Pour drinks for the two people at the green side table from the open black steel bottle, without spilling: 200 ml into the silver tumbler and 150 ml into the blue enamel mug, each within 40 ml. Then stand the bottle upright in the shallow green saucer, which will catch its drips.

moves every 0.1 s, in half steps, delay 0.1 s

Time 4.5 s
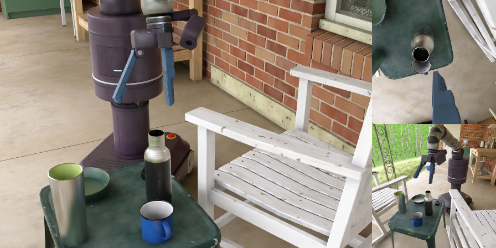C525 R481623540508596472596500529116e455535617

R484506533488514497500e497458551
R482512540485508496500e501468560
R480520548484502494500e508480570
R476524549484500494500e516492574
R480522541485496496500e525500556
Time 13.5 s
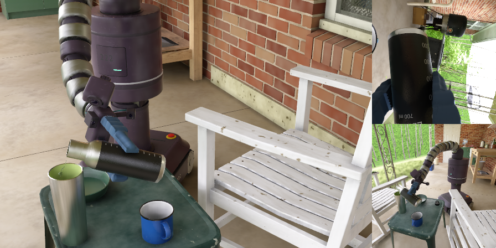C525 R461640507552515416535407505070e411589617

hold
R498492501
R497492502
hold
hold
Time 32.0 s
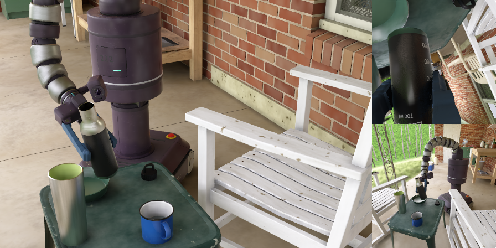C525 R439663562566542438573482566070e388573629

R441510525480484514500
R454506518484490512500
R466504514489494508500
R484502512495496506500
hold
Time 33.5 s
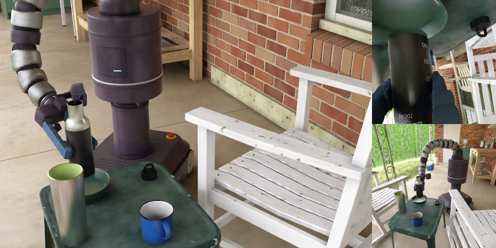C525 R426667567569541440566501575070e371579636

R497520500
R497524500
R497526500
R497528500
R498526501
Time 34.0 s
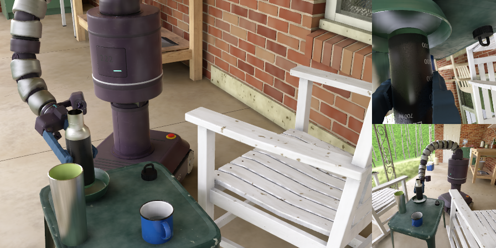C525 R425674566569540440565501576070e370587636

R498520501
R498512501
R498506501
R498502501
hold
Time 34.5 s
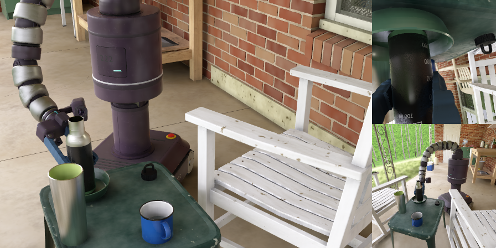C525 R425679566568541440566501575070e369592637

hold
R500502500500500500540
R500502500500500500540
R500500500500500500540
R500498503500500500529
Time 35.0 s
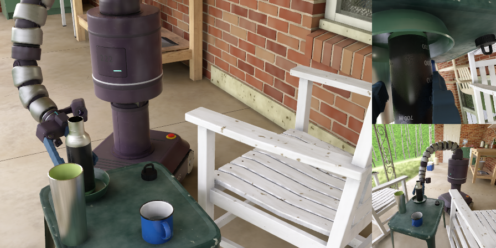C525 R425679566568541440566501575096e369592637

hold
hold
hold
hold
R497494507
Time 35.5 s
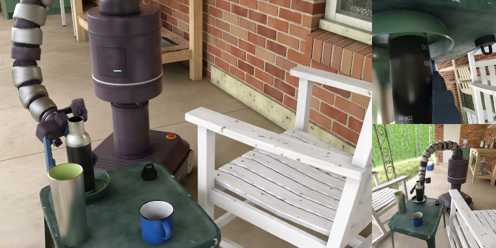C525 R425679567569541440566501575116e369593637

R494488519501500502500
R485480530503500505500
R473472539505500507500
R462466547507498507500
R452458554509496509500
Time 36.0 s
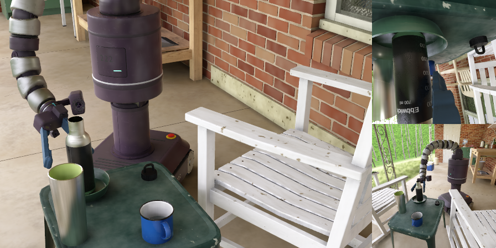C525 R420675574566545439567501574116e368585639

R446454558510496510500
R444452559511496509500
R444454559511496509500
R448458552509496509500
R458468545510496507500
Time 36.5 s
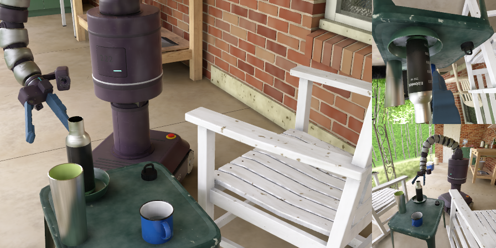C525 R404663589561555443567502574116e361564647

R467472536509496506500
R479480522505498504500
R493492510
R500496503
R501496502500498500500
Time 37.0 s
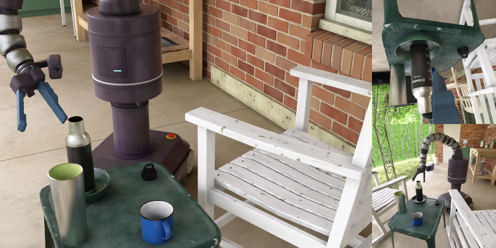C525 R398659595559560447566501575116e358554651

hold
hold
hold
hold
hold
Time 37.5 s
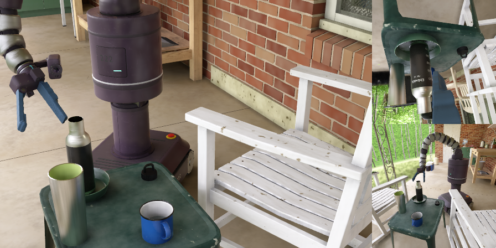C525 R398658595560560447566501575116e358554651

hold
hold
hold
hold
hold
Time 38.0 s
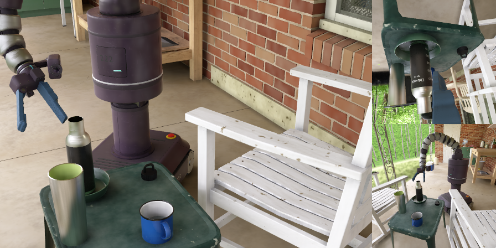C525 R398658595560560447566501575116e358554651

hold
hold
hold
hold
hold
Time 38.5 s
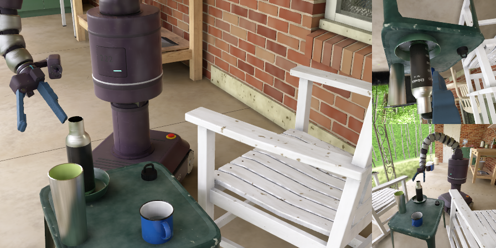C525 R398658595560560447566501575116e358554651

done
